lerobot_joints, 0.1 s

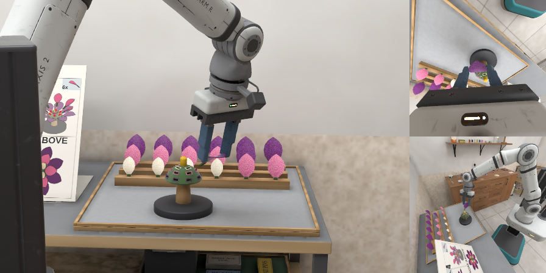R joints 60 24 97 18 57 94, 386 -445 141, 26 7 -96, -29 96 0, 42. Torso joints 411. Camera -757 -1 464, 91 -34 -23, -34 -94 1
{"j1.pos": 59.8, "j2.pos": 23.8, "j3.pos": 96.8, "j4.pos": 18.1, "j5.pos": 56.9, "j6.pos": 93.8, "grip.pos": 38, "t1.pos": 411.0}

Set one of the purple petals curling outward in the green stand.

{"j1.pos": 61.7, "j2.pos": 18.1, "j3.pos": 108.8, "j4.pos": 25.3, "j5.pos": 47.3, "j6.pos": 97.9, "grip.pos": 35, "t1.pos": 411.0}
